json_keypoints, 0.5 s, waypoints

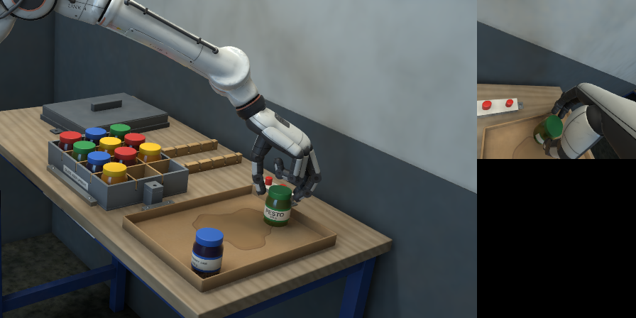R 804 -238 86, 2 -2 -100, 83 -56 3, 59, tips 21 26 177, 34 107 178, 9 107 178, -14 57 93, -30 56 84. Base. Camera 9 -1335 690, 49 79 -38, 87 -48 12
{"arm": {"points": [800.8, -236.3, 205.7, 770.8, -216.3, 84.6, 836.6, -260.3, 86.9], "thumb": [21.0, 26.3, 176.6], "index": [34.0, 106.8, 177.5], "middle": [8.8, 106.9, 177.8], "ring": [-14.2, 56.7, 93.3], "little": [-30.2, 55.6, 84.5]}, "base": [0.0, 0.0, 0.000]}

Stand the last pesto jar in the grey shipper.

{"arm": {"points": [800.5, -236.4, 205.8, 777.6, -221.1, 84.9, 829.6, -255.9, 86.9], "thumb": [21.1, 35.3, 176.6], "index": [34.0, 99.6, 177.5], "middle": [8.8, 97.4, 177.8], "ring": [-14.2, 56.6, 93.4], "little": [-30.4, 55.7, 84.8]}, "base": [0.0, 0.1, 0.000]}
